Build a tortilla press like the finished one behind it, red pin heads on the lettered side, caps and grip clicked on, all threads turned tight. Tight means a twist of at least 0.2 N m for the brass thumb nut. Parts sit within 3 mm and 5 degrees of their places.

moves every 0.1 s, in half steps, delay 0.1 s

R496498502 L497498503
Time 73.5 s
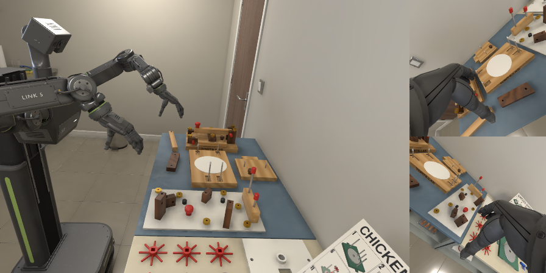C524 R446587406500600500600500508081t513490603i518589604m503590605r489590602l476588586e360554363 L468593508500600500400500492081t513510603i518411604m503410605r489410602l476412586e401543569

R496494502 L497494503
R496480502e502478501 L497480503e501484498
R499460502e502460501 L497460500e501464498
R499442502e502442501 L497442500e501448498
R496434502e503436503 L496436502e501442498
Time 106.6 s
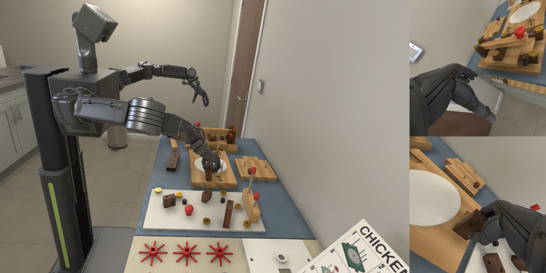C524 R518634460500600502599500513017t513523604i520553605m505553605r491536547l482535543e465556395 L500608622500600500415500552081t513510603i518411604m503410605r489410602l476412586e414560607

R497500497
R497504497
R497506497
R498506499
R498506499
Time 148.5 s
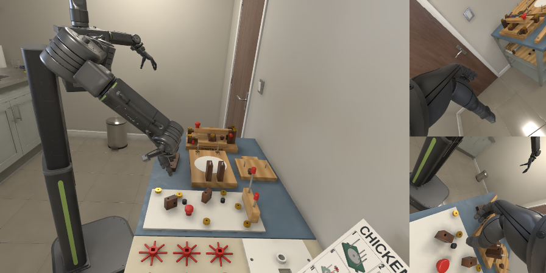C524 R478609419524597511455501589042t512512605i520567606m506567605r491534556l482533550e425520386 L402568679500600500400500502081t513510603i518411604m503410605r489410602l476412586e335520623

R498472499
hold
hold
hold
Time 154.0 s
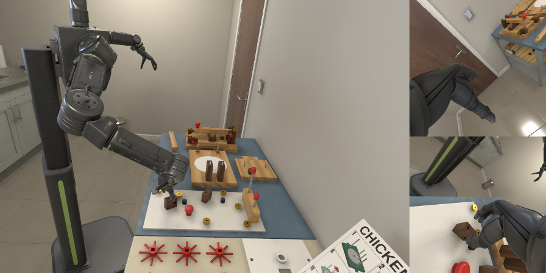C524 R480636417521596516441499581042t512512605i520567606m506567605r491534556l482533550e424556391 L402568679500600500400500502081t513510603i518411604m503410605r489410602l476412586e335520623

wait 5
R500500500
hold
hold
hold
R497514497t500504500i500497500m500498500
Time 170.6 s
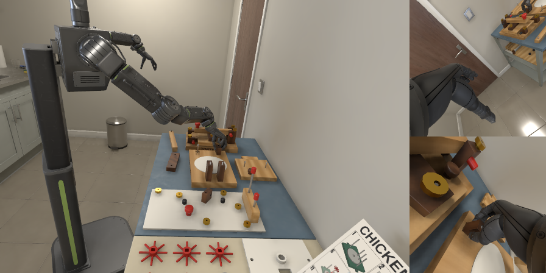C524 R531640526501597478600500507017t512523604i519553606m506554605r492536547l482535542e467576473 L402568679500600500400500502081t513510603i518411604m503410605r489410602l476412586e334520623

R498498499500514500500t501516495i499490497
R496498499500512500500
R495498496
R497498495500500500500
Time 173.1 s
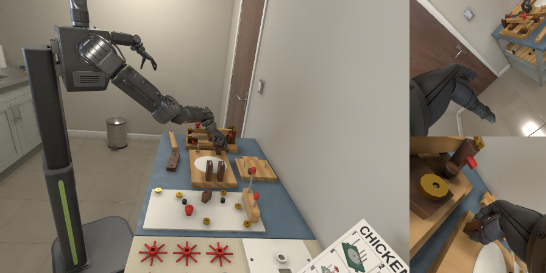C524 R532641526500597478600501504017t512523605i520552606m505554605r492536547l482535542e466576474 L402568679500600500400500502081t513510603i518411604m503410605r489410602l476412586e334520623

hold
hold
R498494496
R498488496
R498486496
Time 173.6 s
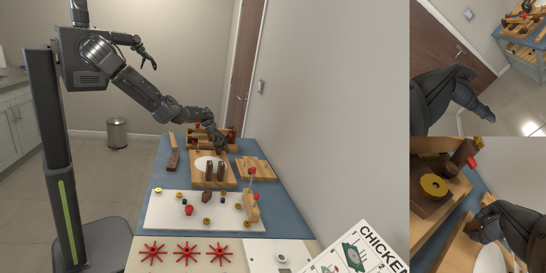C524 R531641526500597478600501504017t512524605i520552606m505554605r492536547l482535542e466576474 L402568679500600500400500502081t513510603i518411604m503410605r489410602l476412586e334520623

R498490499
hold
hold
hold
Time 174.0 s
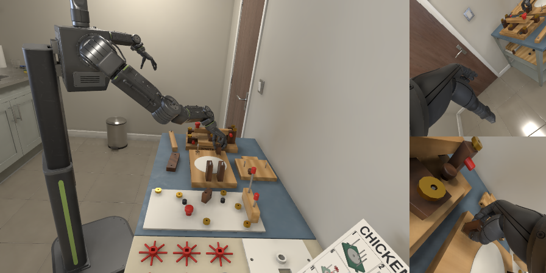C524 R531639526500597478600501504017t512524605i520553606m505554605r492536547l482535542e466576473 L402568679500600500400500502081t513510603i518411604m503410605r489410602l476412586e334520623

hold
hold
R498500496503502500500
R498502496
R500504497504504501500
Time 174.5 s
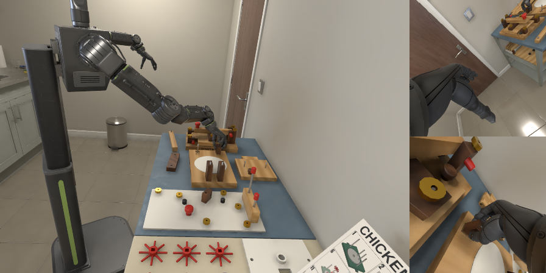C524 R531639526500598478600501503017t512524605i520553606m505554605r492536547l482535542e466576473 L402568679500600500400500502081t513510603i518411604m503410605r489410602l476412586e334520623

R500504497503506500500
R498502499503502500500
R497500497500496500500
R498500496500492500500
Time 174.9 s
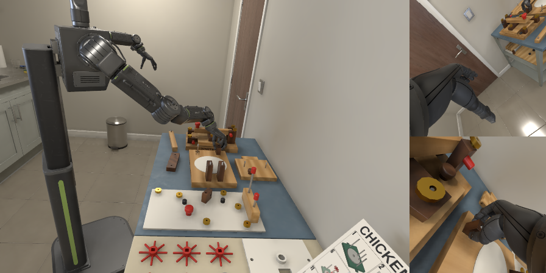C524 R531640526500598480600501501017t512524605i520553606m505554605r492536547l482535542e466576474 L402568679500600500400500502081t513510603i518411604m503410605r489410602l476412586e334520623

R497500495500490500500
R499500494
hold
R501500496500502500500t501516495
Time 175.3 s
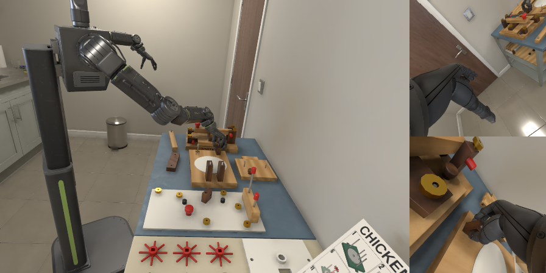C524 R531640526501598479600500506017t512524605i520553606m505554605r492536547l482535542e466576472 L402568679500600500400500502081t513510603i518411604m503410605r489410602l476412586e334520623

R500498497500506500500
R500498500500508500500
R498498499500510500500
R498498499500508500500
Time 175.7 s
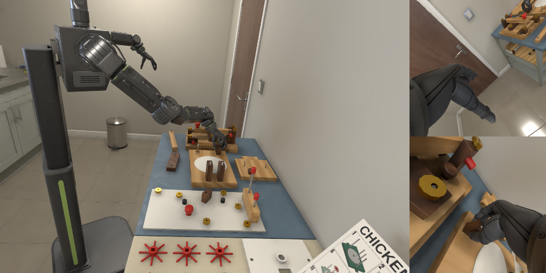C524 R531640526500598479600501503017t511524605i520553606m505554605r492536547l482535542e466576473 L402568679500600500400500502081t513510603i518411604m503410605r489410602l476412586e334520623

R497498497500506500500
hold
R498500496500498500500
R499500494500494500500
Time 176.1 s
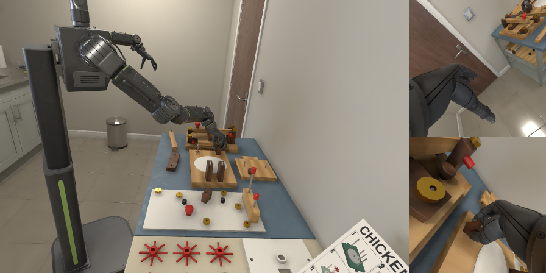C524 R531640526499598479600501500017t511524605i520553606m505554605r492536547l482535542e466576474 L402568679500600500400500502081t513510603i518411604m503410605r489410602l476412586e334520623

R499500494500490500500
R500500497500490500500
R500500497502492501500
hold
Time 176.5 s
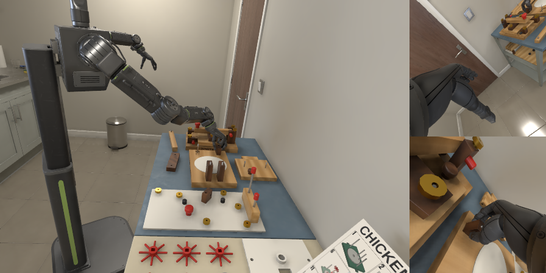C524 R531641526500598479600501505017t511524605i520553606m505554605r492536547l482535542e466576473 L402568679500600500400500502081t513510603i518411604m503410605r489410602l476412586e334520623

R498498499
R498498499501504498500
R497500497501506498500
Rt503516495
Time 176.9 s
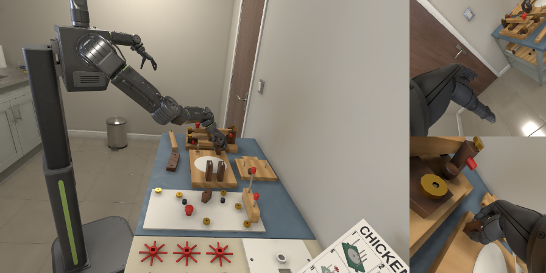C524 R531641526500598480600501505017t511524605i520553606m505554605r492536547l482535542e466576473 L402568679500600500400500502081t513510603i518411604m503410605r489410602l476412586e334520623

R498500496
hold
hold
hold
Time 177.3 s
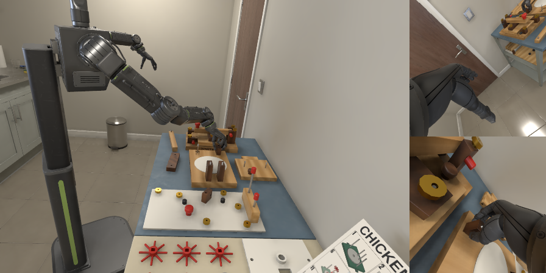C524 R531641526500598480600500503017t511524605i520553606m505555605r492536547l482535542e466576473 L402568679500600500400500502081t513510603i518411604m503410605r489410602l476412586e334520623

R498502496
R498504496
R498506496
R498508496
R500510497
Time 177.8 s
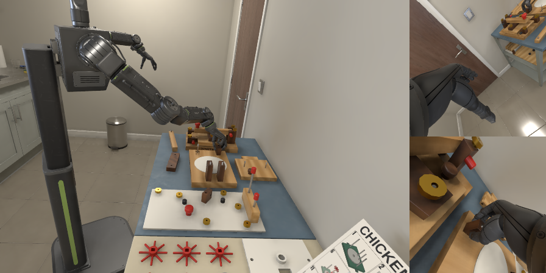C524 R531641526500598480600500503017t511524604i520553606m505555605r492536547l482535542e466576473 L402568679500600500400500502081t513510603i518411604m503410605r489410602l476412586e334520623

R500498497
hold
hold
hold
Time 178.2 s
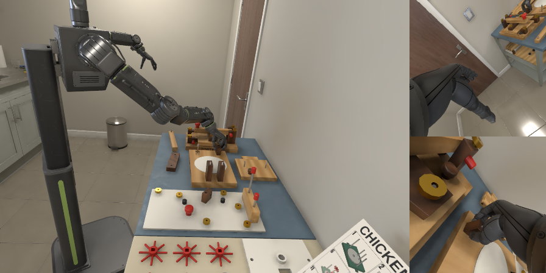C524 R531641526500598480600500503017t511524604i520553606m505555605r492536547l482535542e466576473 L402568679500600500400500502081t513510603i518411604m503410605r489410602l476412586e334520623

hold
hold
R498492496
R498486496t504516495i498489496
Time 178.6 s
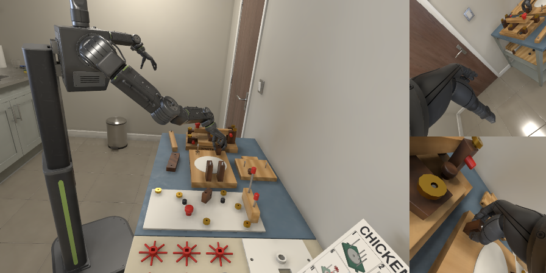C524 R531641526500598480600500503017t512524604i520553606m505554605r492536547l482535542e466577473 L402568679500600500400500502081t513510603i518411604m503410605r489410602l476412586e334520623

hold
hold
hold
R498498499
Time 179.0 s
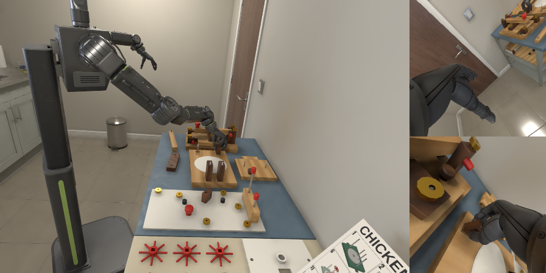C524 R531639526500598480600500503017t513524605i520553606m505554605r492536547l482535542e466576472 L402568679500600500400500502081t513510603i518411604m503410605r489410602l476412586e334520623

hold
hold
hold
R497502497497494500500
R495506496497488500500
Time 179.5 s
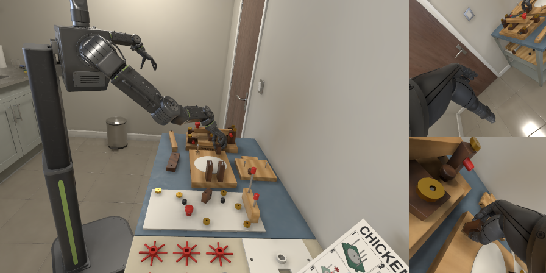C524 R531639526500598480600500503017t513524605i520553606m505554605r492536547l482535542e466576472 L402568679500600500400500502081t513510603i518411604m503410605r489410602l476412586e334520623

R497506495497486500500
R499504494500490500500t501516495
R501502496500498500500
R501500498500506500500
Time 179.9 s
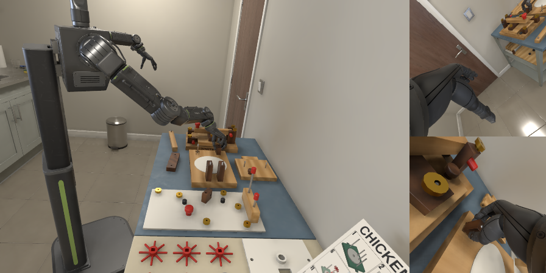C524 R531640526502598478600500510017t513524604i520553606m505554605r492536547l482535542e466577471 L402568679500600500400500502081t513510603i518411604m503410605r489410602l476412586e334520623

R502500501500512500500
R500500503500518500500
R499498502500518500500
R496498499500514500500
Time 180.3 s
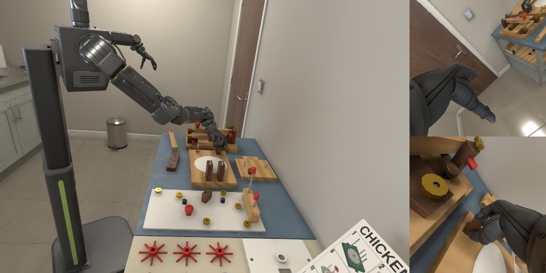C524 R532641526500598478600501505017t512524604i520552606m505554605r492536547l482535542e466576474 L402568679500600500400500502081t513510603i518411604m503410605r489410602l476412586e334520623

R495498496
R495498493500500500500
R496498492500492500500
R499498492500486500500
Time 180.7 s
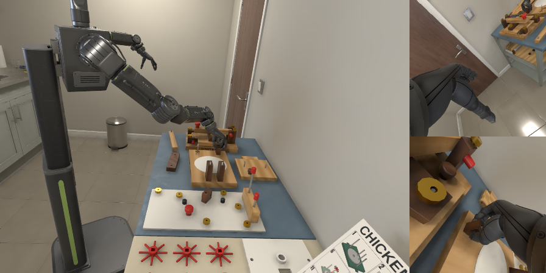C524 R531641526499598478600501499017t511524604i520553606m505554605r492536547l482535542e465576476 L402568679500600500400500502081t513510603i518411604m503410605r489410602l476412586e334520623

R502498494500482500500
R503498497500482500500
R502500501
hold
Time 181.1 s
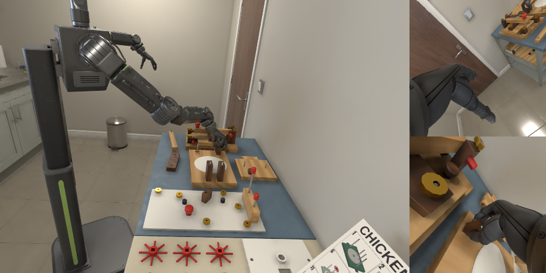C524 R531640526501598478600501507017t512524604i520552606m505554605r492536547l482535542e466577473 L402568679500600500400500502081t513510603i518411604m503410605r489410602l476412586e334520623

R497500503502502501500
R496498499503510500500
R495498496501516498500
R495498493500518500500
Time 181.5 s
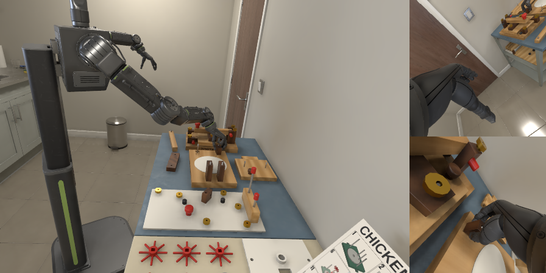C524 R531641527501598478600501508017t511524604i520552606m505554605r492536547l482535542e466577473 L402568679500600500400500502081t513510603i518411604m503410605r489410602l476412586e334520623

R498500493500516500500
R501500493
R501500496500500500500
R500500497500490500500
